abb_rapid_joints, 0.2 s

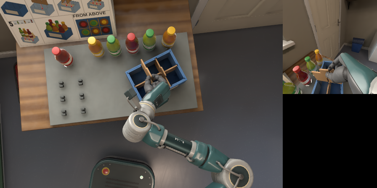R joints 77 36 -78 114 27 -98 141, 611 -68 217, 57 33 -75, 51 -86 1, 0, tips 15 40 125, 16 56 126, 7 44 67, -9 41 59, -21 41 54. Torso joints 675. Base. Camera 451 -65 1155, 10 2 -99, 16 -99 0
MoveAbsJ [76.5,36.2,-78.1,114.1,27.4,-98.3,141.4], vmax, fine, tool0;
g_MoveTo 0.0;
Set_thumb [15.0,40.0,124.6];
Set_index [16.0,55.7,125.6];
Set_middle [6.7,43.9,67.1];
Set_ring [-9.4,41.1,59.4];
Set_little [-21.4,40.5,54.2];
Set_torso [675.4];
Set_base [0.0,0.0,0.0];

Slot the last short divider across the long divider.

MoveAbsJ [75.6,36.0,-78.5,114.1,26.4,-98.4,142.3], vmax, fine, tool0;
Set_thumb [15.1,46.5,122.7];
Set_index [16.9,49.5,123.6];
Set_middle [6.7,43.8,66.9];
Set_ring [-9.5,40.7,60.0];
Set_little [-20.3,40.3,55.0];
Set_base [0.0,-0.1,0.0];
